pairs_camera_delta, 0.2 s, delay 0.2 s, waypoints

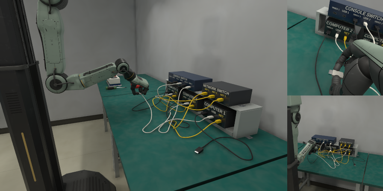R -26 -6 1089, -8 79 61, 96 -9 25, 1, tips 19 41 128, 25 69 132, 8 54 75, -13 52 68. Base. Camera 1211, -2 -95 -30

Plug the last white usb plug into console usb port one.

position x=-32 y=+62 z=-27 rotation rx=-0.4 ry=-16.6 rz=-4.9 grip=-1 thumb thumb_x=+5 thumb_y=+12 thumb_z=-5 index index_x=+2 index_y=-14 index_z=-8 middle middle_x=+0 middle_y=+0 middle_z=+0 ring ring_x=+0 ring_y=+0 ring_z=+0 | base forward=+0 left=+0 turn_left=+0.1
